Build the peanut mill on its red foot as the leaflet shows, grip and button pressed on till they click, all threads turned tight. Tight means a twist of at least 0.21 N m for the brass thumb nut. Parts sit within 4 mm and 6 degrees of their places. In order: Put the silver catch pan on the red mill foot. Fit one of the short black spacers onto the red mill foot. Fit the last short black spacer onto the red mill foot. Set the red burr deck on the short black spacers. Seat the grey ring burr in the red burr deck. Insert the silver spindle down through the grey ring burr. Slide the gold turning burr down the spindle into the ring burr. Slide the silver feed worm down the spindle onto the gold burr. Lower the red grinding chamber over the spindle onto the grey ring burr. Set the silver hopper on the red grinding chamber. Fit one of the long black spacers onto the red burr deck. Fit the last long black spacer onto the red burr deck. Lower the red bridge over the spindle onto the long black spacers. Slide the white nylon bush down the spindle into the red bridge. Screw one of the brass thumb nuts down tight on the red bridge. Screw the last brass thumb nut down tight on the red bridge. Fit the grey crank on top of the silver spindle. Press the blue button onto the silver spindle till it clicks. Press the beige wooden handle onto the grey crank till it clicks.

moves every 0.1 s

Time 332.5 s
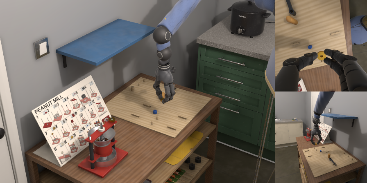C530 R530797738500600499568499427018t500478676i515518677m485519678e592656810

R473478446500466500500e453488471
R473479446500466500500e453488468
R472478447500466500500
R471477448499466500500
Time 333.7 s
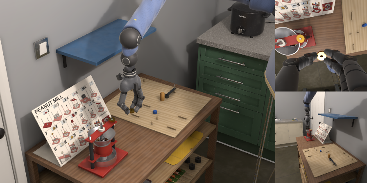C530 R488771671502600500570499571018t500478676i515518677m485519678e540635754

R462481454500463501500
R460482455500463501500e478484444
R460485457499463501500e481484443
R460488460499462501500e484490445
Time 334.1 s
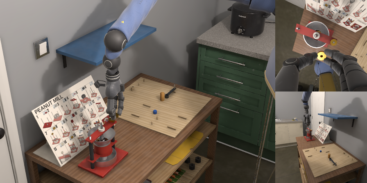C530 R470764651502600500520500598018t500478676i515518677m485519678e531627730

R461492464500462502500
R462498467500463502500
R468509474500466501500e489514453
R476519482500471501500e491526467
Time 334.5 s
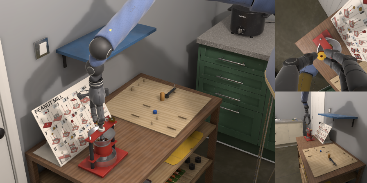C530 R454766638502600500467500594018t500478676i515518677m485519678e526627706

R487524491500481501500
R496522497500491502500
R501512499500497502500
hold
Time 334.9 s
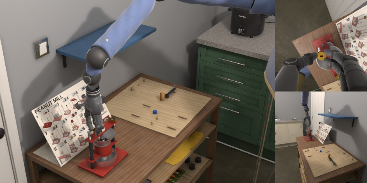C530 R451774637500600500454500589018t500478676i515518677m485519678e524634701

hold
R501499499500500500500
hold
R500500499
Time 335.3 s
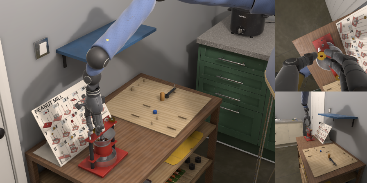C530 R452774637500600500454500589018t500478676i515518677m485519678e524634701

R494501497
R488503495501500499500
R486504493
R488504493
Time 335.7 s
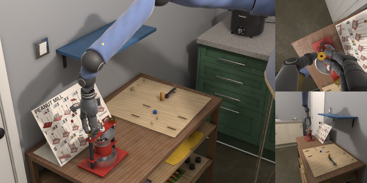C530 R446776635502600501454500589018t500478676i515518677m485519678e523638694

R494501496
hold
hold
hold
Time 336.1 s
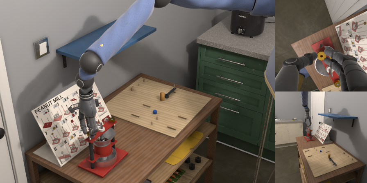C530 R445776635501600501454500589018t500478676i515518677m485519678e523639693

hold
R501500499
hold
R502501500
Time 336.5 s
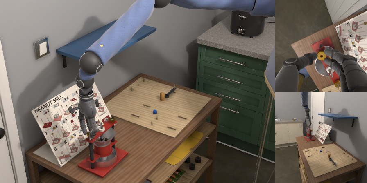C530 R445777634501600501454500589018t500478676i515518677m485519678e523639693

R502501500
R501502499
R501498499
hold
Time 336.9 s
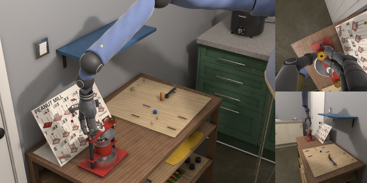C530 R445777635501600501454500589018t500478676i515518677m485519678e523639693

hold
Rm500488496
hold
hold
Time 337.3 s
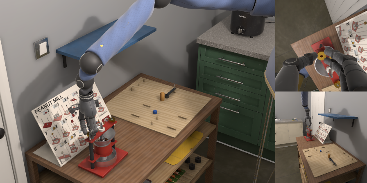C530 R445777635501600501454500589018t500478676i515518677m485519678e523639693

R502499499
R502500499
R502502499
R501503499
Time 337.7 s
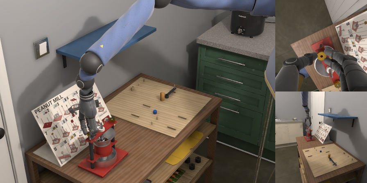C530 R445777635501600501454500589018t500478676i515518677m485519678e523639693

R501498499
hold
hold
hold
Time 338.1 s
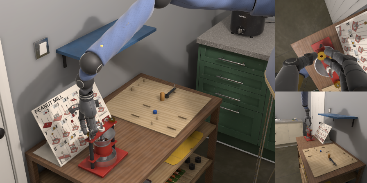C530 R445777635501600501454500589018t500478676i515518677m485519678e523639693

hold
hold
R502497499
R502495499
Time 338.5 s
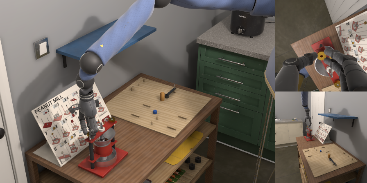C530 R445777635501600501454500589018t500478676i515518677m485519678e523639693

R501495498
R501497497501500499500
hold
R501499499500500500500
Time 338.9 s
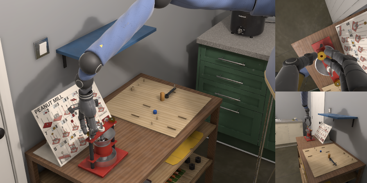C530 R445776634502600502454500589018t500478676i515518677m485519678e523639691

Rt500510497i500495499m500487495
R501498500
R501498499
hold
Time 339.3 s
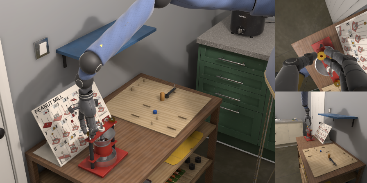C530 R445776634502600501454500589018t500477676i515518678m485518678e523639692

R501500499
R501501499
R501502499
R502502499
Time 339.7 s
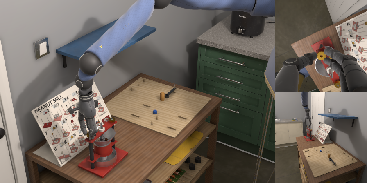C530 R445777634502600501454500589018t500477676i515518678m485518678e523640691

R502502499
R501501499
R501501499
R502502499
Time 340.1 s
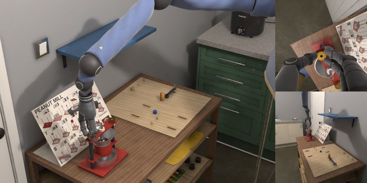C530 R445779634502600501454500589018t500477676i515518678m485518678e523640691

R502504499
R501503499
R501502499
R502498499
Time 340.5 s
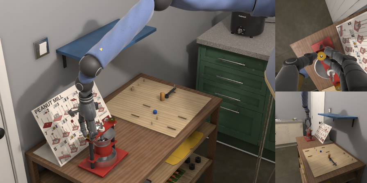C530 R445780634502600501454500589018t500477676i515518678m485518678e523642691

hold
hold
hold
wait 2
R501498499500508500500t500512496i500494498
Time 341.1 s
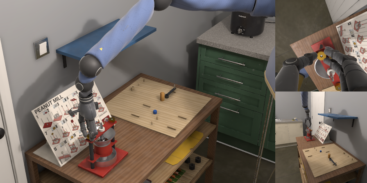C530 R445780634502600501454500589018t500477676i515518678m485518678e523641691

R501499499500519500500t500513496m500487495
R502500499500531500500
R502500500500541500500
R502500500500548500500
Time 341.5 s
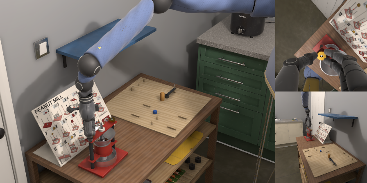C530 R445780634502600500497500600018t500478677i515518678m485518678e523646694

R502500500500551500500
R502500499500552500500
R502500499500551499500
R502500499500551499500
